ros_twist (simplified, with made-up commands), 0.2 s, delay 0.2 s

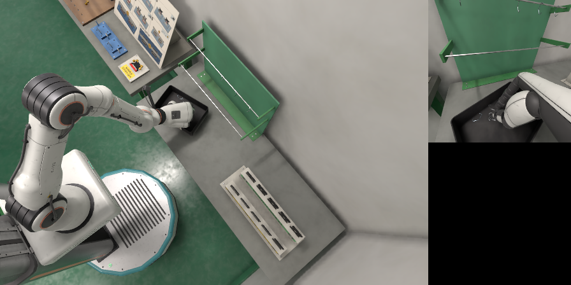R 640 150 46, 32 41 -85, 79 -62 -1, 0, tips 21 55 177, 24 75 179, 9 62 100, -14 58 89, -30 57 80. Base. Camera 434 -340 1186, 18 22 -96, 79 -61 0

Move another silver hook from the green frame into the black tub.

twist: {linear: {x: -0.002, y: -0.001, z: 0.001}, angular: {x: 0.00, y: 0.00, z: 0.00}}
gripper: {position: 0.000}
thumb: {thumb_x: 0.000, thumb_y: -0.010, thumb_z: 0.000}
index: {index_x: 0.000, index_y: 0.010, index_z: 0.000}
middle: {middle_x: 0.000, middle_y: 0.000, middle_z: 0.000}
ring: {ring_x: 0.000, ring_y: 0.000, ring_z: 0.000}
little: {little_x: 0.000, little_y: 0.000, little_z: 0.000}
cmd_vel: {linear: {x: 0.000, y: 0.000}, angular: {z: 0.00}}
